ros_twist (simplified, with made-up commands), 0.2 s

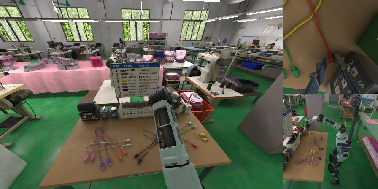R 657 -280 33, 21 -27 -94, 79 61 0, 30. Base. Head -6 32. Camera 9 126 724, 84 -9 -53, -10 -99 0

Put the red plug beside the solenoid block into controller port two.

twist: {linear: {x: -0.002, y: -0.001, z: -0.044}, angular: {x: 0.00, y: 0.00, z: 0.00}}
gripper: {position: 0.030}
cmd_vel: {linear: {x: 0.000, y: 0.000}, angular: {z: 0.00}}
head: {pan: 0.00, tilt: 0.00}
